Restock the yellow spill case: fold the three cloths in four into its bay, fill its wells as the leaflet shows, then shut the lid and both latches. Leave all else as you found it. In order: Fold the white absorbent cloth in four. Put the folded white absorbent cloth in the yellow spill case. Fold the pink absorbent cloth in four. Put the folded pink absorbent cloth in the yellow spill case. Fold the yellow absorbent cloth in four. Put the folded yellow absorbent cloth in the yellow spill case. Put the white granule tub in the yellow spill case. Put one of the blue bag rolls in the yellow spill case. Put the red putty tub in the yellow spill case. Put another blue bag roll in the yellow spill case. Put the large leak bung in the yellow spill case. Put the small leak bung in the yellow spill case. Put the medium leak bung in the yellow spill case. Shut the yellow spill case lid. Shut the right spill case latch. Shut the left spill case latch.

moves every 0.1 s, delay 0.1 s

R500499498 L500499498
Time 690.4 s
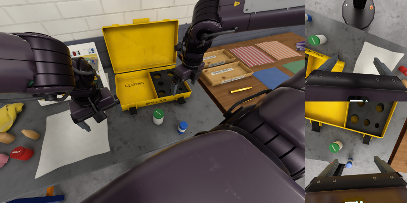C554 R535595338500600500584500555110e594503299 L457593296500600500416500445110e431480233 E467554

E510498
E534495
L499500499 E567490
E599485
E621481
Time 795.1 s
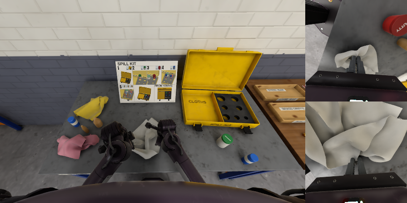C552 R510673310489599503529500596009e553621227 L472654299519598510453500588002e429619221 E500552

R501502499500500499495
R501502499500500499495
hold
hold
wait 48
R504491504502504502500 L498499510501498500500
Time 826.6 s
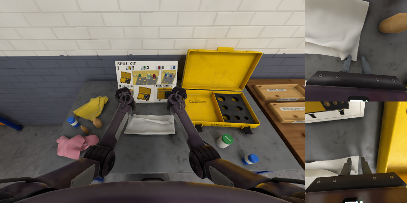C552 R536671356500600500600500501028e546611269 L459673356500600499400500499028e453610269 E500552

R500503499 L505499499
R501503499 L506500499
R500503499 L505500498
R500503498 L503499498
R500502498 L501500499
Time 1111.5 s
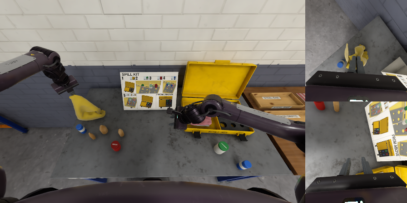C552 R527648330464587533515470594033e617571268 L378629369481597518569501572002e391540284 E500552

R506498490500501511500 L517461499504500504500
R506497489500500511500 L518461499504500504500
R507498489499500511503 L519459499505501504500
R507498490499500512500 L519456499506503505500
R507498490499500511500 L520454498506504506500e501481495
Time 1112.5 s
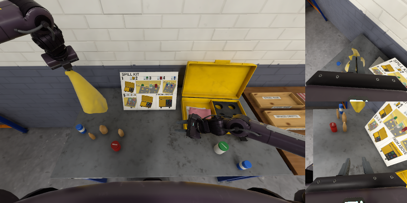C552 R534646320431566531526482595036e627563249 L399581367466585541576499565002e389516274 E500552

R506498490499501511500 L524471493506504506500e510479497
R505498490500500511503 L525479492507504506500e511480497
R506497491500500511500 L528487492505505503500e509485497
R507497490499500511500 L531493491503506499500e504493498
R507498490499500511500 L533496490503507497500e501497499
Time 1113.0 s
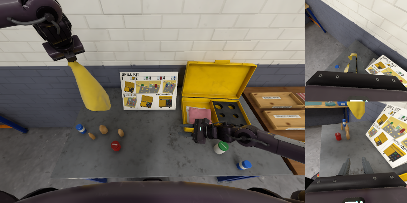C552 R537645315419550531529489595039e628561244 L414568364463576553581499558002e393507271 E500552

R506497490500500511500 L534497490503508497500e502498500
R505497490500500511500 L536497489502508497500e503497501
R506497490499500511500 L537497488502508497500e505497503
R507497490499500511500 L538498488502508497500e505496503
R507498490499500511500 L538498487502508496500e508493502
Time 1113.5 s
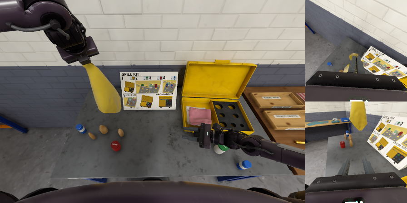C552 R541643310410533530531497595039e629562242 L434567358475575561589492546002e394505271 E500552

R504498493500500508500 L537498487502508496500e510487499
L536498486503508497500e510488499
L534499485503508497500
L532499484502508497500
L530500483500506497500
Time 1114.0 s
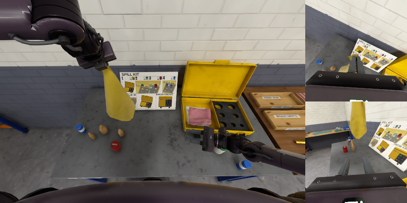C552 R542643309408524530531500595039e628563242 L454567352489573567594485532002e398500271 E500552

L529503480499504497500
L530505477498503497500
L531506474498502498500e519490507
L531508473498502498500e522488505
L531509472498503497500e524484500
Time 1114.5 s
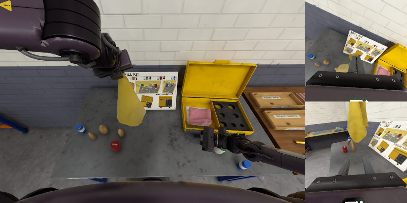C552 R542643309408524530531500595039e628563241 L472569340496575566595481526002e408495274 E500552

L529510472497503497500e523486500
L525510473497503498500e520492505
L522509476498503498500e516497507
L518509480498503497500e513498505
L513507485498503497500e507500504
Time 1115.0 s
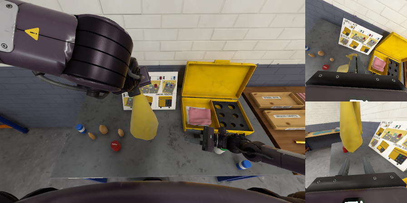C552 R542643309408524530531500595039e628563242 L486575326503578563595478522002e418490276 E500552

L508503489498502498500
L504501493498501498500
L500500496499501499500
hold
L499499499
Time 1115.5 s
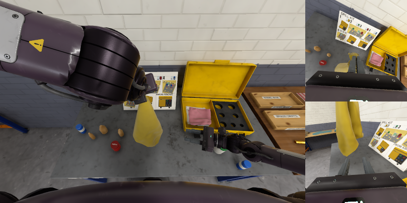C552 R542643309408524530531500595039e628563242 L490577323507579560595476520002e418491276 E500552

hold
hold
hold
hold
hold
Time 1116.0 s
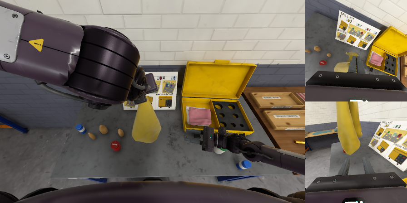C552 R542643309408524530531500595039e628563242 L490576323507579560595476520002e418491276 E500552

hold
R498499499 L497500499
R497499499 L496500500
L496500500
hold
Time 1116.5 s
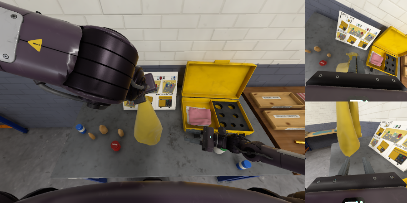C552 R542643309408524530531500595039e628563242 L489577323507579561595476520002e417491276 E500552

hold
hold
hold
hold
hold
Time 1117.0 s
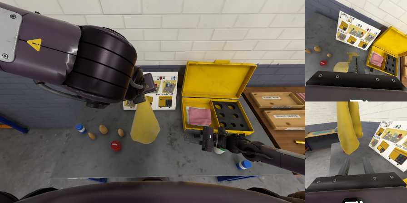C552 R542643309408524530531500595039e628563242 L489577323507579560595476520002e417491276 E500552

hold
hold
hold
hold
hold
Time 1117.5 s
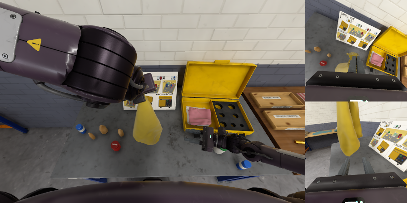C552 R542643309408524530531500595039e628563242 L489577323507579560595476520002e417491276 E500552

hold
hold
hold
hold
hold
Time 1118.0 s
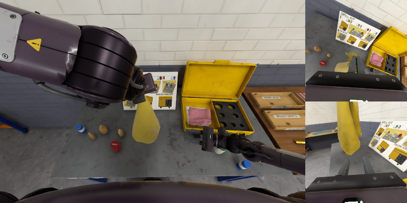C552 R542643309408524530531500595039e628563242 L489577323507579560595476520002e417491276 E500552

hold
hold
hold
hold
hold
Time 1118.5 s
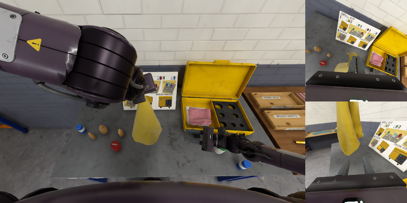C552 R542643309408524530531500595039e628563242 L489577323507579560595476520002e417491276 E500552

hold
hold
hold
hold
hold
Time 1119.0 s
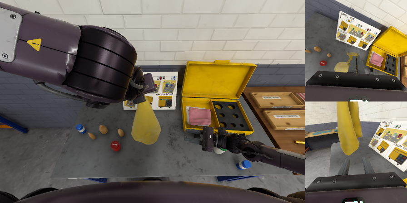C552 R542643309408524530531500595039e628563242 L489577323507579560595476520002e417491276 E500552

hold
hold
hold
hold
hold
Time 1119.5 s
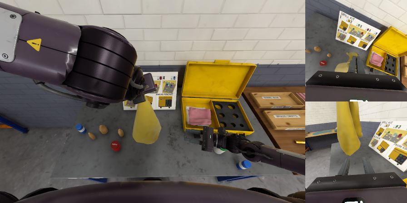C552 R542643309408524530531500595039e628563242 L489577323507579560595476520002e417491276 E500552

hold
hold
hold
hold
hold
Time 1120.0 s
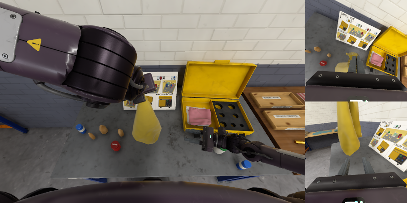C552 R542643309408524530531500595039e628563242 L489577323507579560595476520002e417491276 E500552

hold
hold
hold
hold
hold
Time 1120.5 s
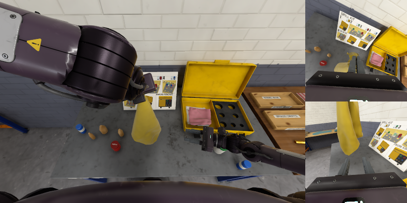C552 R542643309408524530531500595039e628563242 L489577323507579560595476520002e417491276 E500552

hold
R496498501500498500500 L498500498500507500500
R494497503500496500500 L497500498499513500500
R492497503500494500500 L495500498499515499500
R491497503500494500500 L495500498499516499500
R492497503500494501500 L496500498499516500500
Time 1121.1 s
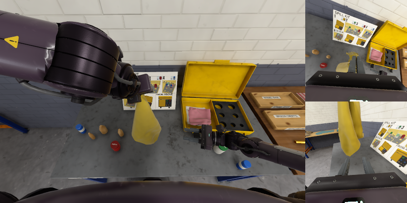C552 R539642310406524524525500597039e627565245 L488577323518580557597476503002e405497274 E500552

R494497503500494501500 L498500497498516500500
R495497502500494500500 L499500497498516500500
R494497503500495500500 L498500497499516500500e480513491
R493497502500495500500 L497500497499515500500
R493498502500494500500 L497499497499515500500
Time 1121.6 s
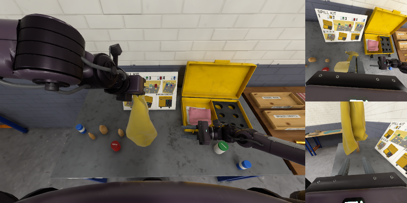C552 R536641312404523514514501599039e625568249 L488578322534582547594476474002e393505269 E500552

R493498503500494500500 L497500497499516500500
R492497503500494500500 L497500497498516500500
R493497503500494500500 L497500497498515500500
R494497503500494501500 L497500497499515501500
R494497503500495501500 L498500497500516501500
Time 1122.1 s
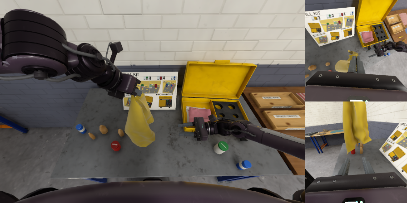C552 R533640314403523502503501600039e623570255 L487578321545583533582476448002e387511267 E500552

R494497502500495500500 L498500497499516501500
R494497502500494500500 L497500497499515501500
R494497503500494500500 L497500498499515501500
R493497503501494500500 L497500498499516501500e504497503
R494497503500494500500 L497500497499516501500
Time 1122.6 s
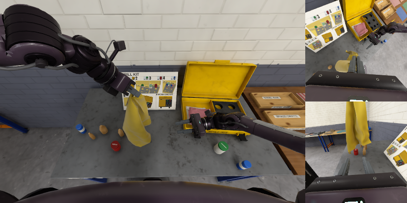C552 R530639317403522492492501600039e620571262 L486578321551584517564476427002e386512267 E500552

R494497502500494501500 L498499497499515501500
R494497502500495501497 L498500497499515501500
R494497502500495500500 L498500497499515501500
R494497503500494500500 L498500497499515501500
R494497503500494500500 L498500497500516501500
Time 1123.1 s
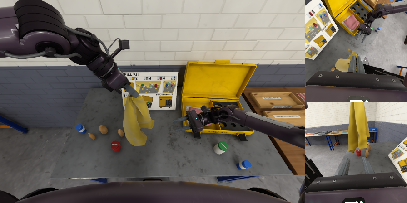C552 R527638318404521482481501598036e615571270 L485578320552586500540476412002e389511270 E500552

R494497503501494500500 L498500497500516501500
R494497502500494500500 L497500497500515502500
R494497502500495501500 L497500497500515502500
R494497502500495501500 L498500497500516501500
R494497502500494500500 L498500497500516501500
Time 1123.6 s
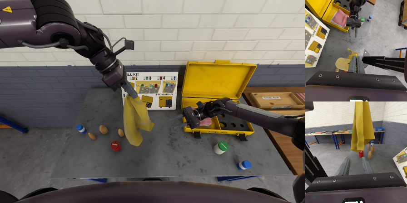C552 R524636320406520471471500596036e610570277 L484579319547587485513476404002e395507273 E500552

R494497503500494500500 L498500497500515502500e519487507
R495497503500495500500 L497501497500515502500
R497498501500497500500 L498500498500516501500
L498500497500515501500
L498500496500515502500
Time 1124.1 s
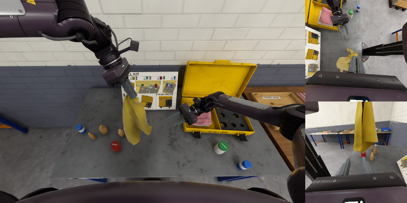C552 R522635322409520463463501593036e605569283 L483579318538588472484476404002e405500276 E500552

L498499497500515502500
L499499498500509501500
hold
hold
R498499498
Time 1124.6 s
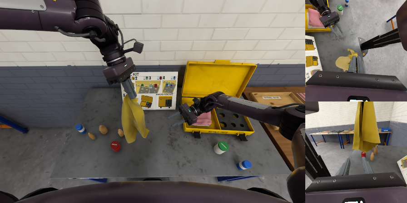C552 R522635322409519463463501593036e605569283 L482579318531589466469476408002e410497278 E500552

hold
hold
hold
hold
hold
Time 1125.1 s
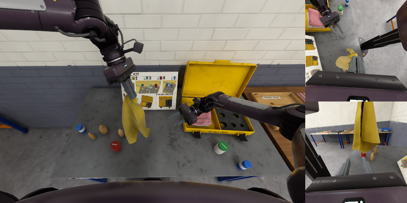C552 R522635322409520463463501593036e605569283 L482579318532589466470476408002e410497278 E500552

hold
R500499498
L500500498
hold
hold
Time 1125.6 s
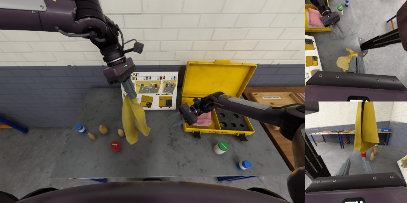C552 R522635322409520463463501593036e605569283 L482579317532589466470476408002e410498278 E500552

hold
hold
hold
hold
hold
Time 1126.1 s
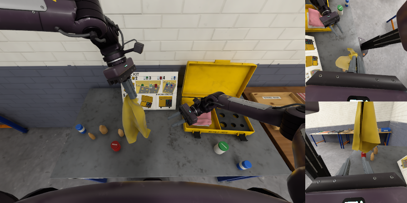C552 R522635322409520463463501593036e605569283 L482579317532589466470476408002e410498278 E500552

hold
hold
hold
hold
hold
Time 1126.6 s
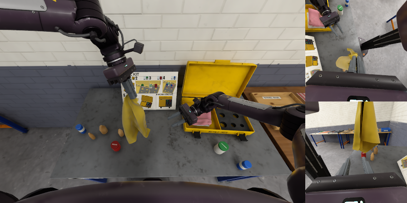C552 R522635322409520463463501593036e605569283 L482579317532589466470476408002e410498278 E500552

hold
hold
hold
hold
hold
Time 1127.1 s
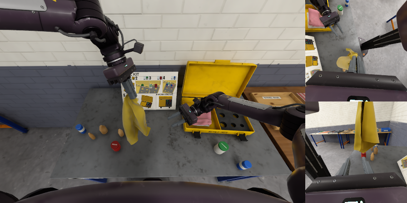C552 R522635322409520463463501593036e605569283 L482579317532589466470476408002e410498278 E500552

hold
hold
hold
hold
hold
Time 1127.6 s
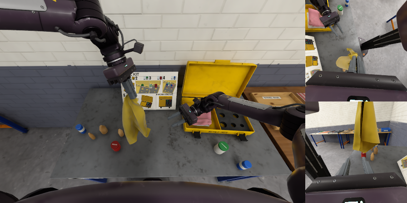C552 R522635322409520463463501593036e605569283 L482579317532589466470476408002e410498278 E500552

hold
hold
hold
hold
R495501498496499499500
R490502497491498498500
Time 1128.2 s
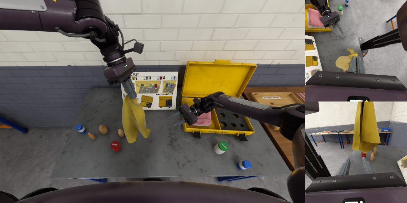C552 R522635322409519463463501593036e604569284 L482579317531589466470476408002e410498278 E500552

R487502496489498497500
R487502496488498497500
R488502496488498498500
R488503496489498498497 L499499498
R488503496489498497497
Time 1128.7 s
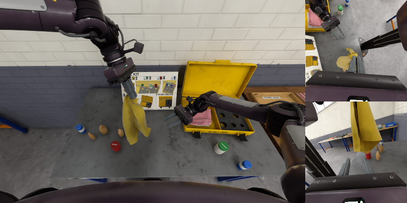C552 R516637320411514456460523589036e597572289 L482579317532589466470476408002e410497278 E500552

R488502496489498497497
R489502496489498497500
R489502496488498498500
R488502496489498498500
R488502496489498497500
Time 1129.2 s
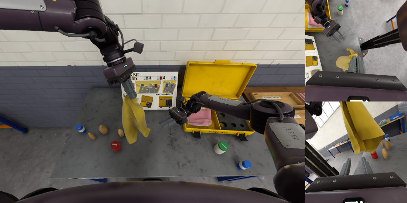C552 R510639319414508450458544579033e587575293 L482579317532589466470476408002e410497278 E500552

R488502496489498497500
R488502496489498498500
R488501497489498498500
R490501497489499497500
R494500497493499498500
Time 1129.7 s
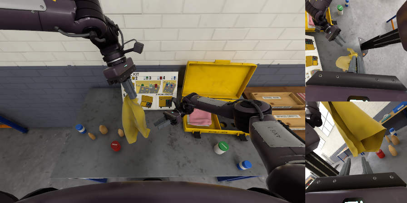C552 R503640318416501445458562566033e577578296 L482579317532589466470476408002e410497278 E500552

R498500497
hold
hold
hold
hold
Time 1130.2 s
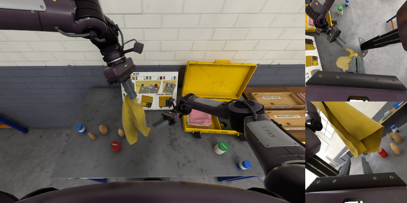C552 R502640318417500445458565563033e576578296 L482579317532589466470476408002e410497278 E500552

hold
R501499498
hold
hold
hold
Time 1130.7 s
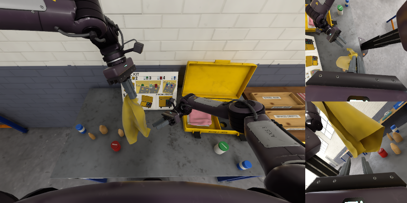C552 R502640318417500445458565563033e576578296 L482579317532589466470476408002e410498278 E500552

hold
hold
hold
R499499497
R493500493
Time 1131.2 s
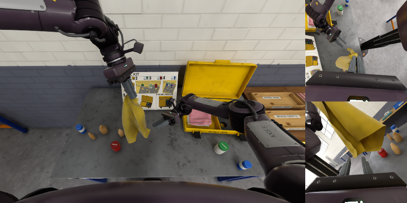C552 R502640318417500445458565564033e576578296 L482579317532589466470476408002e410498278 E500552

R486500489
R484500488
R486500489
R488501489
R490500491500500500497
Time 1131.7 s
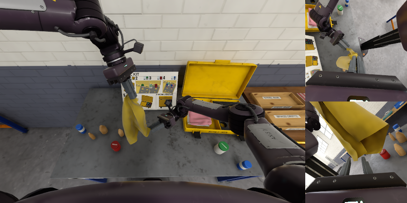C552 R495641313417500445458565564033e577582294 L482579317532589466470476408002e410497278 E500552

R492500493500500500497
R493500494
R495499495
R497499496
hold
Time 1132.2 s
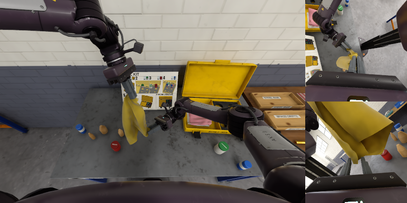C552 R492641310417500445458565563030e577583293 L482579317532589466470476408002e410498278 E500552

hold
R500499498500500500471
hold
hold
hold
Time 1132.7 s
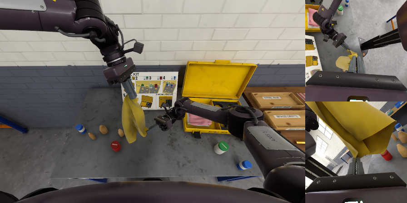C552 R491641310417500445458565563002e577583293 L482579317532589466470476408002e410498278 E500552

hold
hold
hold
hold
hold
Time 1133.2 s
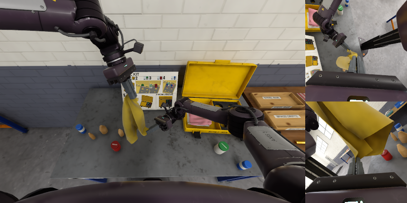C552 R491641310417500445458565563002e577583293 L482579317532589466470476408002e410498278 E500552

hold
hold
hold
hold
hold
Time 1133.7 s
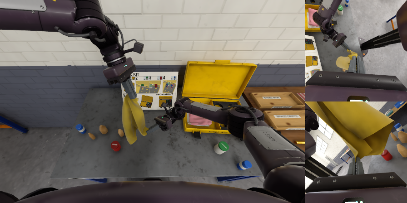C552 R491641310417500445458565563002e577583293 L482579317532589466470476408002e410498278 E500552

hold
hold
hold
hold
hold
